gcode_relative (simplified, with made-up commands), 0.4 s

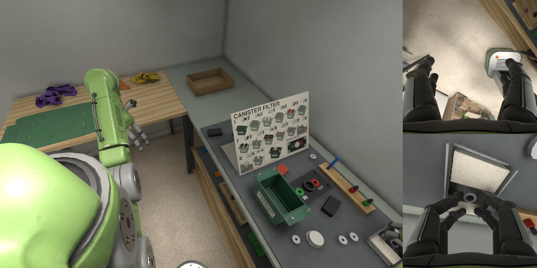R 544 -507 848, 27 -11 -96, 36 93 0, 19, tips 18 -17 147, 18 18 147, -18 16 146, -18 -16 147. L 383 507 1020, 0 0 -100, 0 -100 0, 126, tips 18 74 147, 18 -74 147, -18 -74 147, -18 74 147. Base. Camera 103 36 1558, 60 31 -74, 46 -89 0

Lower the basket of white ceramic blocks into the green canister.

T1 G91 G1 X0.0 Y0.0 Z0.0 A0.0 B0.0 C0.0 S20.6
T1 M100 (thumb) 0.0 -2.2 0.2
T1 M100 (index) 0.0 2.0 -0.3
T1 M100 (middle) 0.0 -5.6 0.1
T1 M100 (ring) 0.0 5.6 0.1
